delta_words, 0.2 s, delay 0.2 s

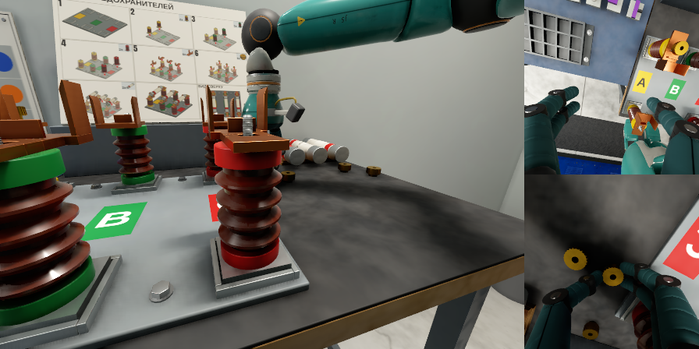R 4 118 388, 1 100 1, -68 1 -73, 20, tips 0 -19 146, 12 19 146, -12 19 147. L -457 -118 173, 0 100 -1, 89 1 46, 93, tips 0 58 146, 12 -52 147, -12 -52 147. Base. Camera 140, 0 30 96, 100 0 0

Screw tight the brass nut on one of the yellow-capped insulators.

R up 1 tipaway 0 close 17t500508497i500495498m500494498 L right 69 down 40 away 98 tipaway 0 close 28t500488500i500519500m500519500 B500500500
